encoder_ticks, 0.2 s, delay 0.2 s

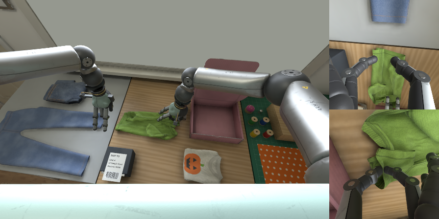R joints 71 21 -99 83 -65 -13 69, 516 -55 37, 2 12 -99, 16 98 12, 0, tips 0 -11 144, 23 85 142, 0 6 144, -23 84 142. L joints 87 43 -109 92 -73 0 -49, 514 278 112, -8 2 -100, 99 -15 -8, 25, tips 0 22 145, 23 -103 129, 0 -21 146, -23 -101 130. Torso joints 795. Base. Head 0 57. Camera 126 1 748, 54 0 -84, 0 -100 0
2860,2285,916,2992,1307,1899,2833,0,0,-11,144,23,85,142,0,6,144,-23,84,142,3042,2538,803,3097,1222,2047,1485,25,0,22,145,23,-103,129,0,-21,146,-23,-101,130,795,0,0,2048,2047,2699

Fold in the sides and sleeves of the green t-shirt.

2859,2291,928,3024,1293,1878,2891,0,0,3,137,23,79,145,0,-14,134,-23,78,145,3042,2538,803,3098,1222,2047,1485,26,0,22,145,23,-103,129,0,-20,146,-23,-103,129,795,0,0,2048,2047,2699
